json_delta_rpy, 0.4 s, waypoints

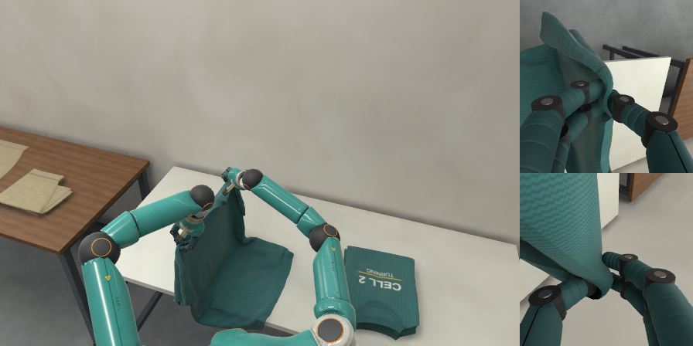R 768 -144 367, 81 17 -56, 40 53 75, 0, tips 0 -8 146, 12 4 148, -12 4 147. L 486 77 365, 23 30 -92, 56 73 38, 0, tips 0 4 147, 12 -7 147, -12 -5 148. Base. Camera -448 113 1319, 77 -24 -60, -28 -96 2

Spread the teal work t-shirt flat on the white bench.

{"right": {"position": {"x": -16.9, "y": -24.4, "z": -0.4}, "rotation": {"roll": 0.1, "pitch": 0.1, "yaw": 0.0}, "thumb": {"thumb_x": 0.0, "thumb_y": 17.6, "thumb_z": -8.7}, "index": {"index_x": 0.0, "index_y": -15.8, "index_z": -7.8}, "middle": {"middle_x": 0.0, "middle_y": -11.6, "middle_z": -5.5}}, "left": {"position": {"x": -17.2, "y": -23.7, "z": 0.4}, "rotation": {"roll": 0.0, "pitch": 0.1, "yaw": 0.0}, "thumb": {"thumb_x": 0.0, "thumb_y": -17.9, "thumb_z": -9.4}, "index": {"index_x": 0.0, "index_y": 14.0, "index_z": -6.4}, "middle": {"middle_x": 0.0, "middle_y": 15.5, "middle_z": -7.3}}, "base": {"forward": 16.4, "left": 22.2, "turn_left": -0.1}}
